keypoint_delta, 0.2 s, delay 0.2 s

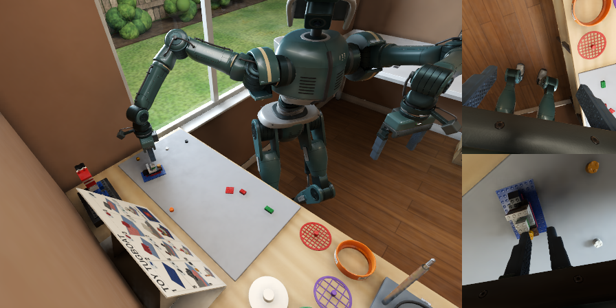R -361 713 764, 0 100 0, -42 0 91, 23. L 434 486 518, 0 100 0, -96 0 -28, 110. Base. Camera 797, -3 68 73, 100 4 0

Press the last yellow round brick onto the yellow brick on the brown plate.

R421528547492499492512499507 L500500500 B500500500
